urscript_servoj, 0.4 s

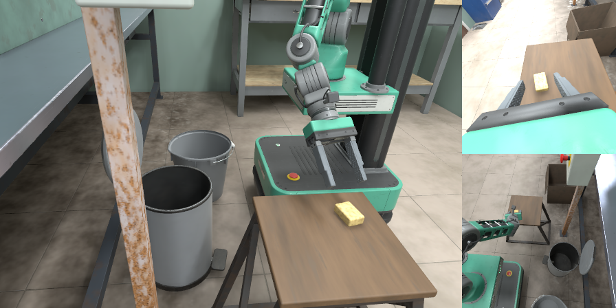R joints -58 12 43 94 -32 -8 -37, 195 554 536, -16 74 -65, 98 20 0, 72. Torso joints 195. Camera 531 1130 945, -11 -86 -50, -99 11 3
servoj([-1.0147, 0.2098, 0.7573, 1.6348, -0.5582, -0.1385, -0.6406])
rq_move(88)
set_torso([0.195])

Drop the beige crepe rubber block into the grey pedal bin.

servoj([-1.0287, 0.2621, 0.7640, 1.5928, -0.5537, -0.1648, -0.6403])
